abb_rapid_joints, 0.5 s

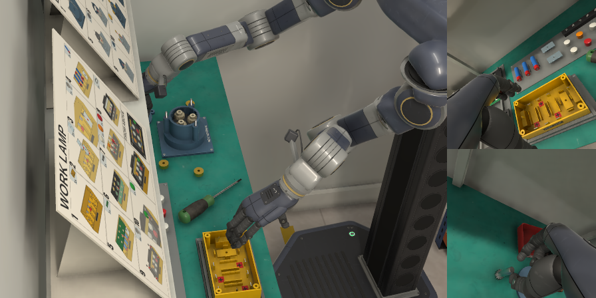R joints 38 47 -65 82 15 -78 51, 598 -236 861, 0 0 -100, 93 -38 0, 10, tips 15 29 124, 15 65 125, 7 43 74, -10 41 66, -21 39 59. L joints -49 39 76 125 -18 -100 -44, 425 247 939, 0 0 -100, -100 0 0, 96, tips 15 12 123, 21 -106 124, 4 -106 125, -13 -107 122, -28 -104 102. Torso joints 581. Base. Camera 794 1168 2146, -21 -68 -70, -96 27 3
T_ROB_R: MoveAbsJ [38.5,47.2,-65.2,82.2,14.8,-78.2,50.5], vmax, fine, tool0;
T_ROB_R: g_MoveTo 10.3;
T_ROB_R: Set_thumb [15.0,29.0,124.0];
T_ROB_R: Set_index [15.5,65.5,125.0];
T_ROB_R: Set_middle [6.6,43.1,73.7];
T_ROB_R: Set_ring [-9.8,40.6,65.7];
T_ROB_R: Set_little [-21.0,38.9,59.4];
T_ROB_L: MoveAbsJ [-49.1,39.3,76.4,125.0,-17.8,-100.0,-43.8], vmax, fine, tool0;
T_ROB_L: g_MoveTo 96.0;
T_ROB_L: Set_thumb [15.1,12.0,123.1];
T_ROB_L: Set_index [21.1,-105.7,124.2];
T_ROB_L: Set_middle [4.0,-106.2,125.3];
T_ROB_L: Set_ring [-12.5,-106.9,121.5];
T_ROB_L: Set_little [-28.1,-104.4,102.2];
Set_torso [580.8];
Set_base [0.0,0.0,0.0];

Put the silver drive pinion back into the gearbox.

T_ROB_R: MoveAbsJ [38.9,44.5,-66.3,80.1,12.4,-74.5,50.9], vmax, fine, tool0;
T_ROB_R: g_MoveTo 6.6;
T_ROB_R: Set_thumb [15.0,30.4,124.0];
T_ROB_R: Set_index [15.4,63.5,125.0];
T_ROB_R: Set_middle [6.7,42.5,73.3];
T_ROB_R: Set_ring [-9.9,40.6,65.9];
T_ROB_R: Set_little [-20.7,38.9,59.4];
Set_base [0.1,0.0,0.0];
